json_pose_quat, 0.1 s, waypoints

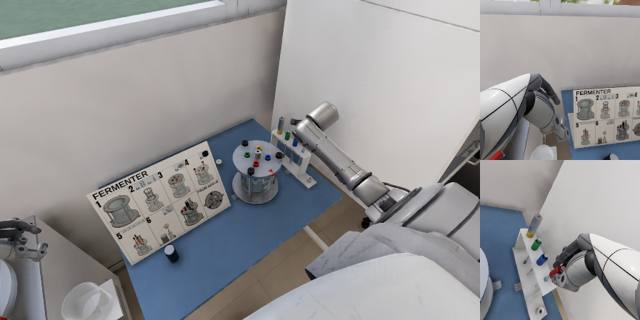R 539 -656 969, 0 0 -100, 65 -76 0, 12, tips 16 37 134, 25 65 136, 6 66 135, -11 44 66. L 538 202 1123, 12 -56 -82, -98 -21 0, 18, tips 16 -27 122, 18 -75 123, 7 -47 80, -11 -43 71. Base. Head -34 48. Camera 120 -45 1617, 55 -37 -75, -56 -83 0
{"right": {"position": [0.539, -0.656, 0.969], "rotation": [0.001, -0.938, -0.348, -0.001], "gripper": 0.012, "thumb": [0.016, 0.037, 0.134], "index": [0.025, 0.065, 0.136], "middle": [0.006, 0.066, 0.135], "ring": [-0.011, 0.044, 0.066]}, "left": {"position": [0.538, 0.202, 1.123], "rotation": [0.187, 0.741, -0.602, 0.232], "gripper": 0.018, "thumb": [0.016, -0.027, 0.122], "index": [0.018, -0.075, 0.123], "middle": [0.007, -0.047, 0.080], "ring": [-0.011, -0.043, 0.071]}, "base": [0.000, 0.000, 0.000], "head": [-0.592, 0.838]}

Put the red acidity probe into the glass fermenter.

{"right": {"position": [0.540, -0.654, 1.071], "rotation": [0.002, -0.939, -0.345, 0.001], "gripper": 0.000, "thumb": [0.018, 0.064, 0.123], "index": [0.023, 0.048, 0.129], "middle": [0.006, 0.053, 0.129], "ring": [-0.011, 0.045, 0.061]}, "left": {"position": [0.538, 0.203, 1.123], "ring": [-0.011, -0.044, 0.071]}, "head": [-0.591, 0.838]}
